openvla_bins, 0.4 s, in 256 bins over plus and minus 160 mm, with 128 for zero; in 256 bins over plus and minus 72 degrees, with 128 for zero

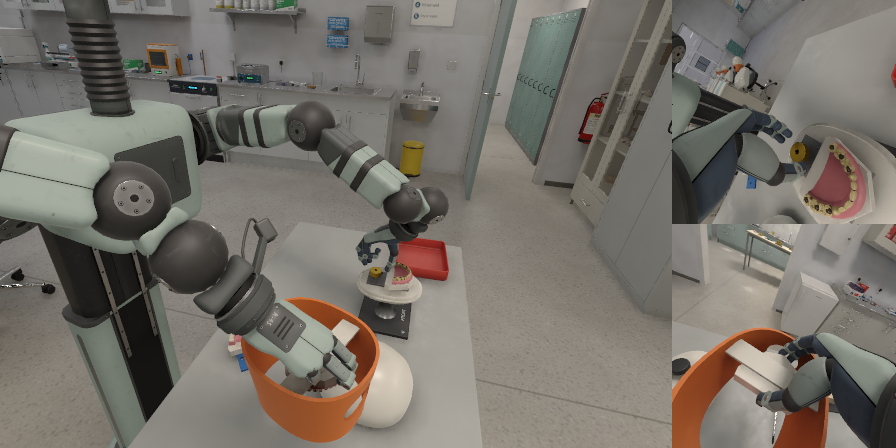R -17 163 429, 21 64 74, 82 30 -49, 54, tips 13 6 104, 20 74 105, 5 71 105, -8 37 47. L 94 89 806, -4 89 46, 83 29 -48, 38, tips 12 -15 104, 20 -64 105, 5 -67 105, -8 -34 53. Base. Camera 1448, 4 -88 -47

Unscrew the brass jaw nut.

128 128 128 128 128 128 123 128 128 128 128 128 128 128 128 128 128 128 128 127 129 127 125 205 168 118 128 127 128 128 128 128 128 130 128 128 128 129 128 128 128
